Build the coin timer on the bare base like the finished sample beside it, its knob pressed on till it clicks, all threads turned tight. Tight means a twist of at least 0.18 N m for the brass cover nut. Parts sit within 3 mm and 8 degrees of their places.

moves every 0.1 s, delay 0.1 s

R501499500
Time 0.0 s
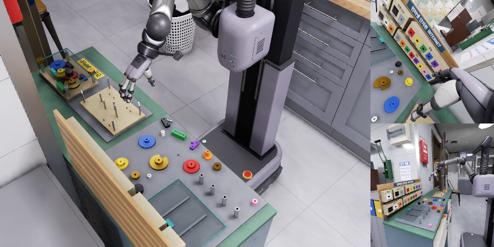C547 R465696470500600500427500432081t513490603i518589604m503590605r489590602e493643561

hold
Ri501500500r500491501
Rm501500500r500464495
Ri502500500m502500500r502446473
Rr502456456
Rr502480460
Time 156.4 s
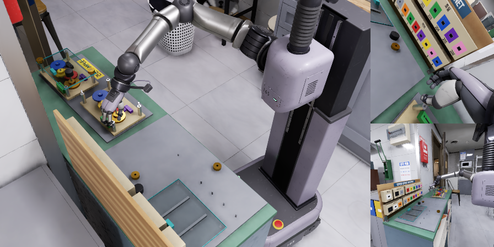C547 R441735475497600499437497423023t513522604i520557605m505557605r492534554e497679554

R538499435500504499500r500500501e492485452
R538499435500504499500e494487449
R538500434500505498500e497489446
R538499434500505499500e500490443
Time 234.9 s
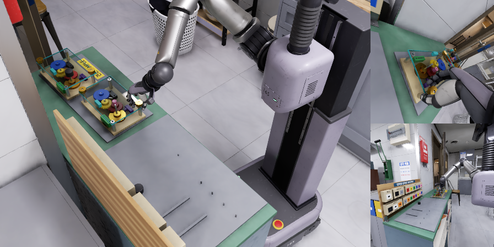C547 R458741501500600500410500544028t514521605i520559605m506564606r492534555e508650541

R511500530
hold
hold
hold
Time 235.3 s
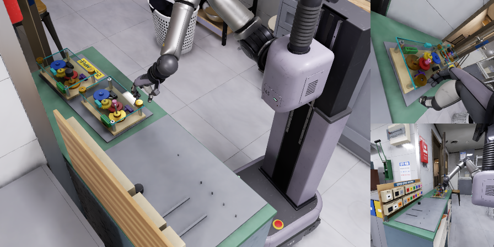C547 R461741510500600500410500544034t513517605i520563605m505563605r492534555e512649550

hold
R497499502t500505500i500496500m500496500
R495499503
R492499502i500496500m500496500
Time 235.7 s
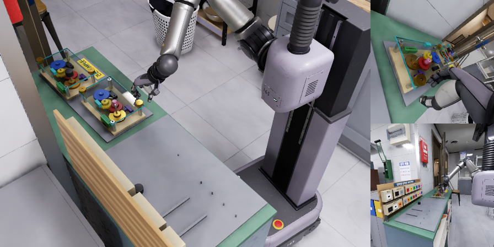C547 R461741511500600500410500544030t513518605i520561605m505561605r492534555e512649551

R491499498t500501500i500500501m501500500
R486499488t500506499i500498500m500498500r500500499
R482499477t499501500m500497500r500500501
R482500467t500506499i500495499r500500499
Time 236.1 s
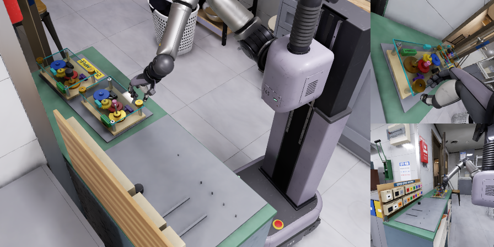C547 R457741509500600500410500544023t513523604i520558606m505559605r492534555e511650550

R487499462t503514496i499492498m500494498r500500498e486506470
R498499465t509502500i500500501m500500501r500500501
R508499475t514506501i500502501m500501501r500500501
R516501499t509503500
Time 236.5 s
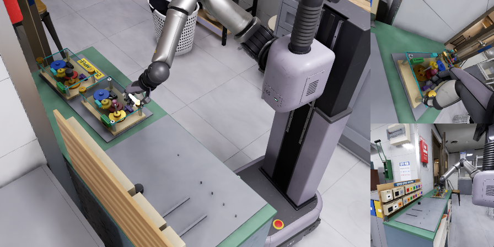C547 R454741499500600500410500544019t510523604i520554605m505555605r492534555e507651541

R522499519t502500501
R523498531t499499500
R522500535
R510500530m499491498e510501527
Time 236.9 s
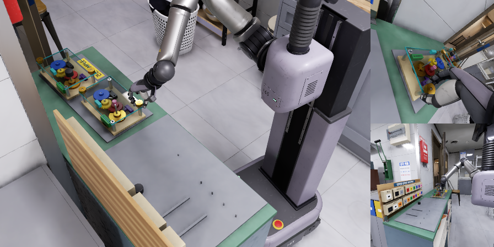C547 R459741503499600500410499543027t514523605i521561606m506563607r492534555e509649544

R495500520i498492498m500494498
R481499500m500499499
R474501483i500499500m500501500
R478500469
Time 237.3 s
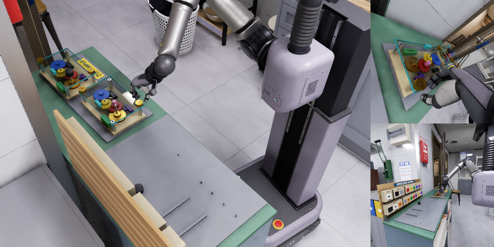C547 R458741509500600500410500544021t513522604i520556605m505556605r492534555e511650550

R486499463t501501500
R498499467t507506500
R509499477t511511500
R519500499t504506500e504496505
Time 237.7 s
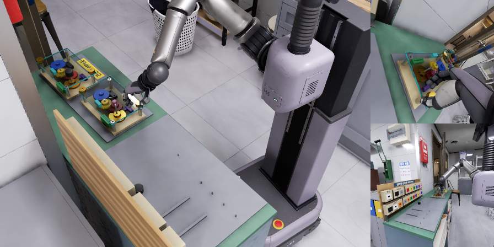C547 R454741499500600500410500544024t512520605i520556606m505557605r492534555e507651541

R522498519t500497500i500505500m500504500e509496521
R518499533t499493500i500506500m500506500e512497533
R515500538m499502499e513498535
R510500529
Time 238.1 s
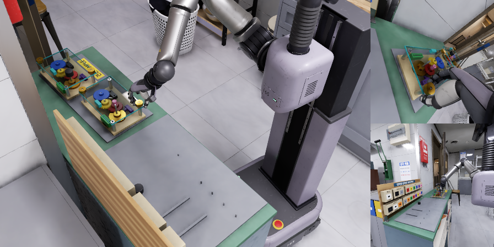C547 R459741504500600500410500544032t513518605i521563606m506563606r492534555e509649544

R506499516
hold
hold
hold
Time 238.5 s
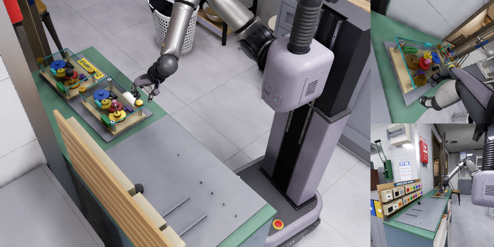C547 R461741510500600500410500544034t513516605i520562606m505563605r492534555e512649551

R494500488500483500500
R488500478500465500500t500505500i500495500m500496500
R488500478500451500500t500506500i500494500m500495500
R493500486500447500500i500494500m500495500
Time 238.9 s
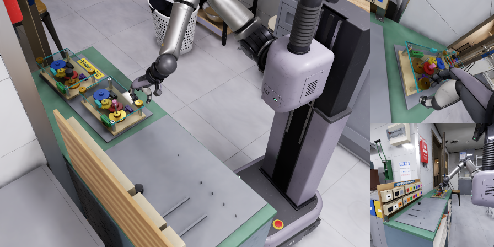C547 R459741506500600500403500524030t513518605i520561606m505561605r492534555e512650551

R498499494500458501500t500505500i500499499m500495500
R501499498500473501500t500504500m500495500e506507519
R501499499500488501500t499499500m500495500
R501500499500500500500t500504499i500496500m500498499
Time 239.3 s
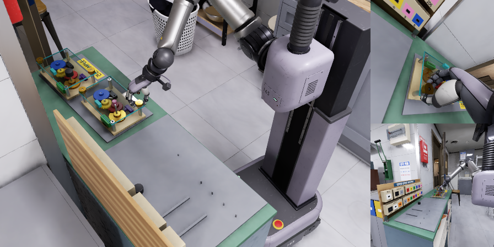C547 R457741504500600500402500481023t513522605i520559605m505556606r492534555e514651558

R500500499500520500500t501514496i499491499m500494497r500500498
R501500498500540500500t502523492i498488497m500491495
R501499498500554500500t502518494i499492498m500493497r500500497
R500499498500557501500t503519494i499491498m500492498
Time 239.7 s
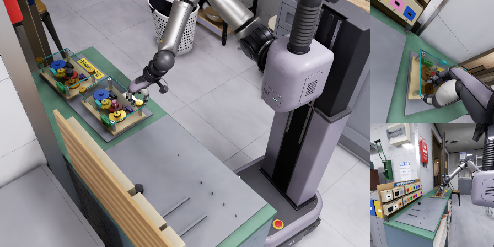C547 R457741504500600500400500504019t511524604i520556605m505555604r492534554e513652556

R500499498500546501500t506521493i499490497m499490497r500500498
R501499498500531501500t509523492i498489497m499489496r500500498
Rt511525491m499488495r500500498
Rr500500498
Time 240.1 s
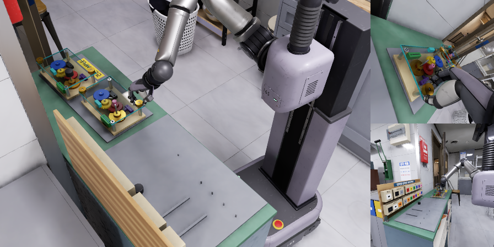C547 R457741504500600500413500549017t507525604i521555605m505555605r492534551e509650544

Rt512524490i498489496r500500498
hold
Rt513524490i497488496r500501498
hold
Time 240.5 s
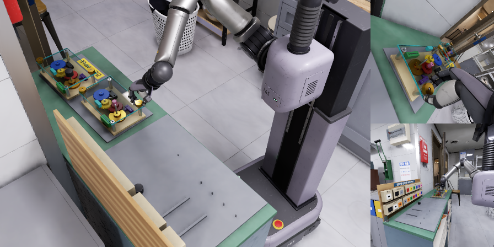C547 R458741504500600500415500552017t508525604i521555605m505555605r492534549e508650543

R500499499500503500500
R499499499500517500500
R499499498500531500500t512524490i498487496r500501499e492504478
R499499498500532500500
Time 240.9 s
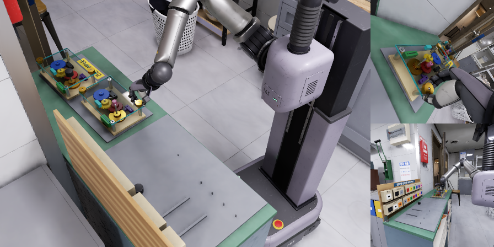C547 R458741504500600500419500559018t510525604i520556605m505554605r492535548e508650542

R499499498500525500500
hold
hold
R499499498500503500500t513525490m500489495
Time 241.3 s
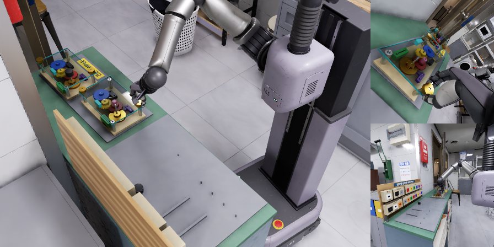C547 R458741504500600500437500578018t509525604i520556605m505554605r492536547e506651536

hold
hold
hold
R499499499500509500500t514525490
R499499499500517500500
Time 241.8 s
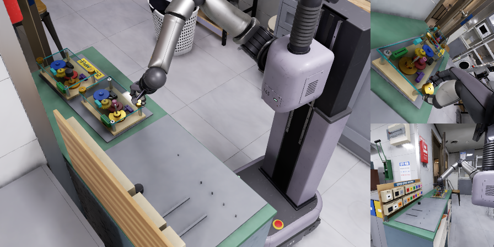C547 R458741504500600500438500578018t510525604i520556605m505555605r492536547e506651535

R499499499500520500500
R499499498500516500500
R499499498500510501500t515525489i498487495
R499499499500506501500
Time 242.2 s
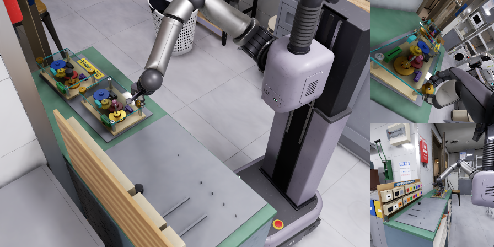C547 R458741504500600500452500588018t510525604i520556605m505554605r492536547e505652532

hold
hold
hold
R498498499500506500500
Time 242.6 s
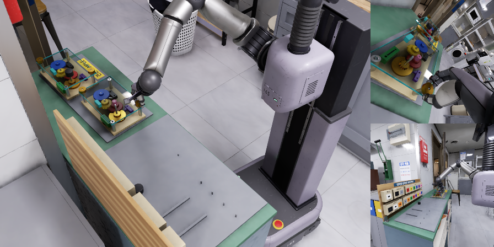C547 R458741504500600500456500590018t510525604i521556605m505554605r492536547e504652531

R498498499500510500500e496505497
R498499498500512500500
R498499498500511500500i497486496
R497499498500508501500i496485495m500491497
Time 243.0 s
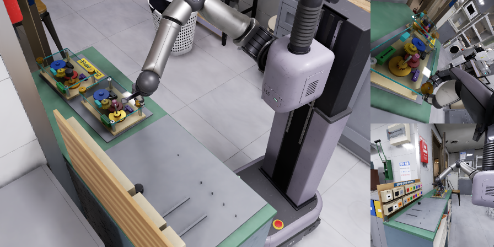C547 R458741504501600501464500593017t510525604i521556605m505553604r492536547e504653530

R497498498500505501500
hold
hold
R496499498t514524490m500495497
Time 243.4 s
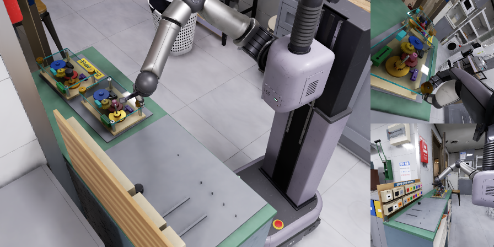C547 R459741504500600501468499595015t511525604i518557605m505550604r492536547e503654529

hold
Rt510518494i499488497m500497499
R495498498t504506498i500496499m500499500
R495497498t500499500i500501500m500501500
Rt500498500i500502500m500502500
Rt501497500i500503500m500503500
Rt502497500i500504500m500504500
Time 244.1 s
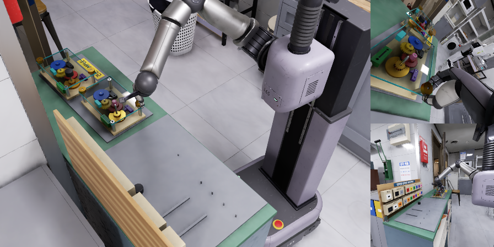C547 R458741504500600501469499595020t510523604i518559605m504552604r492536547e503654529

R498495497499499500500t503496500i500504500m501507500r500499502
R499485490499495500500t503492500i501506500m501512500r500499504
R501474480500489500500i501503500m501511500r500500505
R503475465500479500500t500496501i501501500m501506501r500499505e508490491
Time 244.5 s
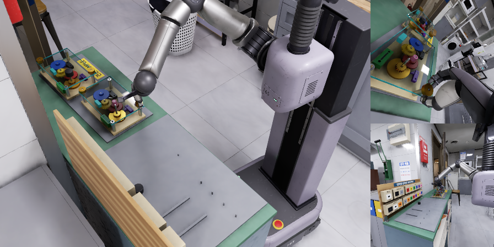C547 R457740503500600500468500595032t512518604i518564605m505560604r492535549e504653529

R505484452500472500500i501499500m500500501r500499504e505494485
R505493444500466500500r500499503e503498480
R505498440500464500500e502500477
R505499438500463500500r500500501e501502476
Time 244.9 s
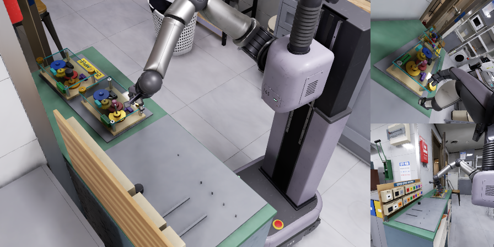C547 R458734491500600500445500583039t513514605i520565605m505565605r492534554e506651525

R505499437500463500500e501503476
R505499438500463500500e500505477
R505499438499464500500e500506478
R505499438499464500500e499508479
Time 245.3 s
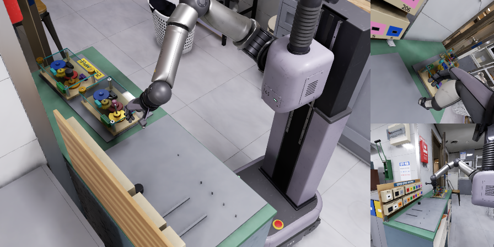C547 R459734471500600501416500555038t513514605i520564605m505565605r492534555e506652518

R505499438499463500500e499509480
R505500438500463500500e498511480
R505500438500463501500e497513480
R505502439499464501500
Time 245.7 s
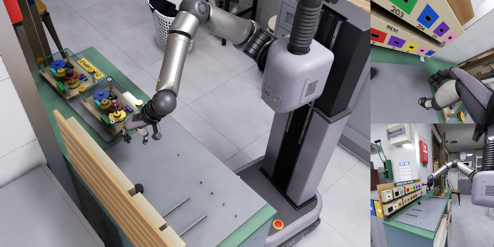C547 R460734451501600501402500517038t513514605i520564605m505565605r492534555e506654511

R505506440499464500500
R505517445499467500500
R504528453499472500500
R503538467499480500500
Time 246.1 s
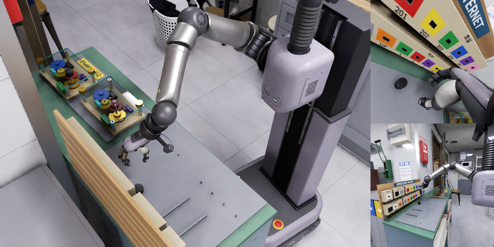C547 R461736433500600501402501479038t513514605i520564605m505565605r492534555e504660504

R502541479500488500500e494530484
R502533490500493500500
R501521496
R501509499499499501500
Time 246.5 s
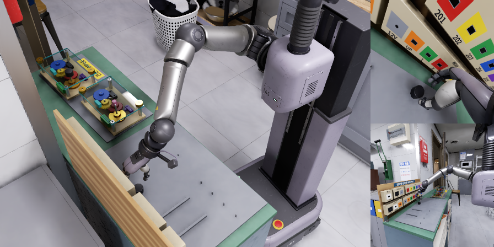C547 R461748424501600501408501461038t513514605i520564605m505565605r492534555e502669498

hold
hold
hold
hold
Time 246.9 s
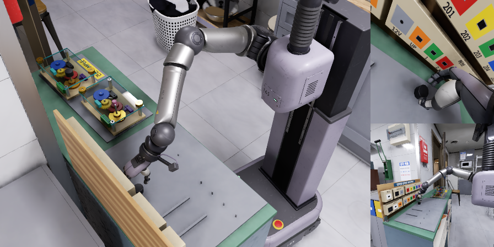C547 R461750423500600500408500460038t513514605i520564605m505565605r492534555e502671497

R501508500
R501515500t500505500i500496500m500496500
R501517500t500506500i500495500m500495500
R501513500t500506500i500495500m500495500
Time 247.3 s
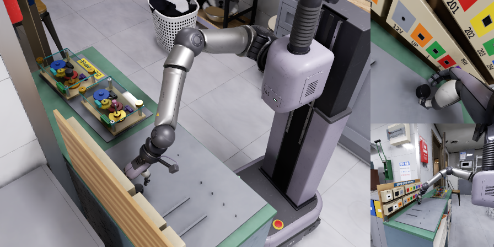C547 R461753423500600500408500460034t513516605i520563605m505563605r492534555e502672497

R501507500t500506500i500495500m500495500
Rt500501500i500497500m500495500
Rt500506498m500498499
Rt501514496i499495499m500495498r500500498
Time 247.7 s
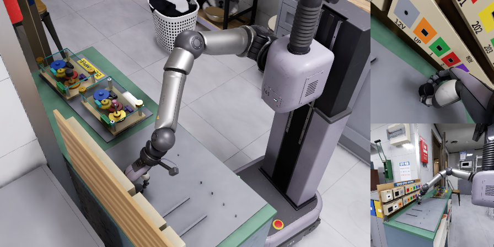C547 R461755423500600500408500460028t512519605i520559606m505559606r492534555e502673496

Rt502522493i499491497m500492496
Rt502522493i499490497m500490496r500500497
Ri499489497
Rm500490497r500500498
R501497500r500500498
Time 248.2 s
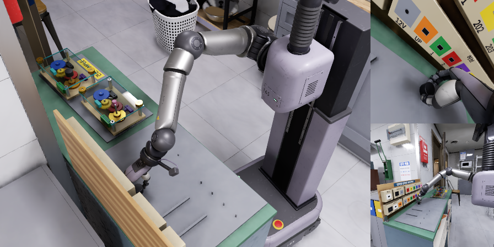C547 R461756423500600500408500460024t513522604i520558605m505558605r492534552e502673496

R501492500r500500498
R501476501
R500460504t502520494r500500498
R497448511e500473523
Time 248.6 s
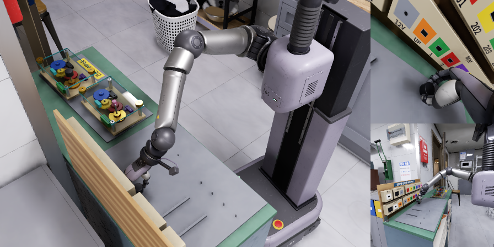C547 R461754424500600500408500460024t513522604i521558605m505559605r492534550e502672496

R494446522
R489454536r500501499
R485464548
R482477558e495483554
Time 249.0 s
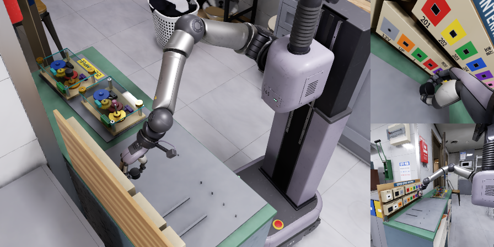C547 R459738429500600500408499460024t513522604i521558605m505558605r492534548e502663505

R480488564500501499500e494490557
R479495567r500501499e495495559
R478498568e497499558
R479499568501501500500e500502558
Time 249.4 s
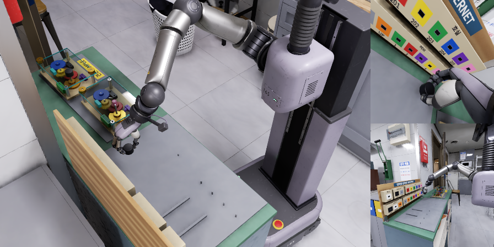C547 R453733448500600500408500461024t513522604i521558605m505558605r492535548e501658522

R479500569
R479499569
R479499568
R479499568
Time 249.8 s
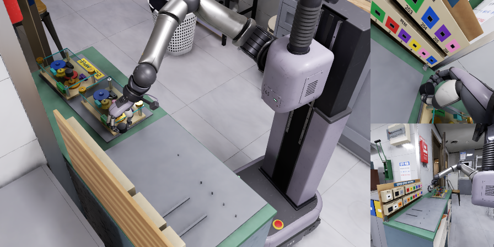C547 R446733470500600500408500462024t513522604i521558605m505558605r492536547e501659541

R479500567500501500500e511518552
R480505563e510522547
R482509556
R488510539
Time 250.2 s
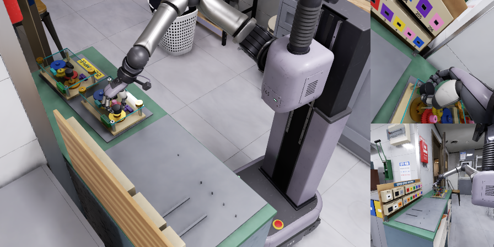C547 R439733492500600500407500462024t513522604i521558605m505558605r492536547e505664557

R494508521
hold
hold
hold
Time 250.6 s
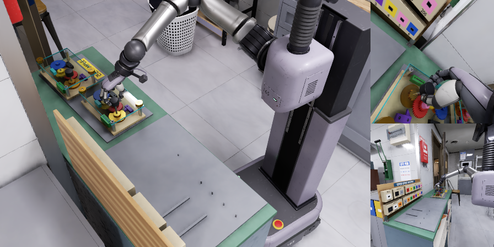C547 R436736502500600500407500462024t513522604i521558605m505558605r492536547e506668564

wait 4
R501499498
hold
hold
hold
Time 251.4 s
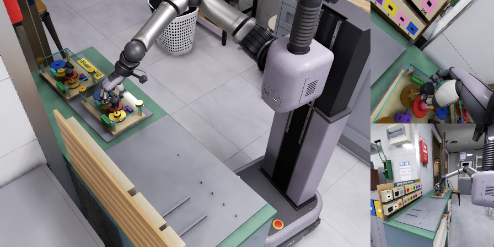C547 R436736502500600500407500463024t513522604i521558605m505558605r492536547e506668563

hold
R502500501500500502500
R502501501500500503500
R502502501
R501503500
